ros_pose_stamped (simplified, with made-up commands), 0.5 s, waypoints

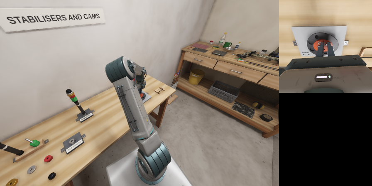R 544 -216 57, 0 2 -100, 29 -96 -2, 12. Base. Camera -5 108 645, 63 -37 -68, -51 -86 0
pose: {position: {x: 0.5436, y: -0.2159, z: 0.0566}, orientation: {x: -0.989, y: -0.145, z: -0.002, w: 0.008}}
gripper: {position: 0.0120}
base: {forward: 0.0000, left: 0.0000, turn_left: 0.000}

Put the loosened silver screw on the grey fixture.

pose: {position: {x: 0.5436, y: -0.2163, z: 0.0534}, orientation: {x: -0.999, y: -0.034, z: 0.000, w: 0.011}}
